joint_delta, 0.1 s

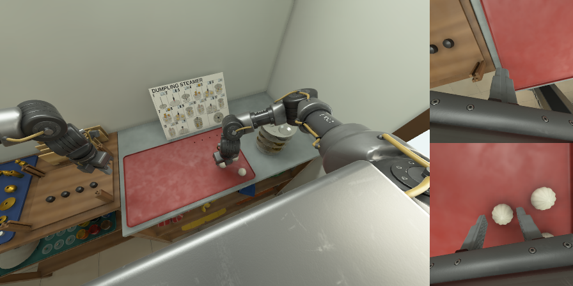R joints 66 32 -102 104 -65 -37 -23, 459 -211 45, 21 0 -98, 0 -100 0, 52. L joints 95 34 -116 100 -67 1 -55, 520 267 187, 0 0 -100, -50 -87 0, 0. Torso joints 860. Base. Head -22 54. Camera 118 -27 746, 54 -22 -81, -37 -93 0

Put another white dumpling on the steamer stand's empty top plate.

R480497496472532492465500 L500500500500500500500501 B500500500 E500500
